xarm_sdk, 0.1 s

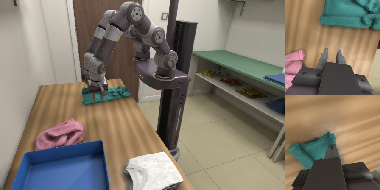R 474 -58 828, 10 -22 -97, -15 -97 21, 3. L 450 190 880, 0 -37 -93, -100 0 0, 30. Base. Camera 537 1023 1326, -34 -82 -45, -93 36 5
right.set_servo_cartesian([473.7, -58.3, 827.7, 168.0, -7.3, -7.4])
right.set_gripper_position(27)
left.set_servo_cartesian([449.7, 190.1, 879.5, 179.8, -21.5, -89.7])
left.set_gripper_position(268)
base.move(0.0, 0.0, 0.0)

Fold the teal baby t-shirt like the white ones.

right.set_servo_cartesian([475.2, -49.9, 824.7, 164.4, -7.7, -3.4])
right.set_gripper_position(0)
left.set_servo_cartesian([449.8, 189.9, 879.5, 179.8, -21.5, -89.6])
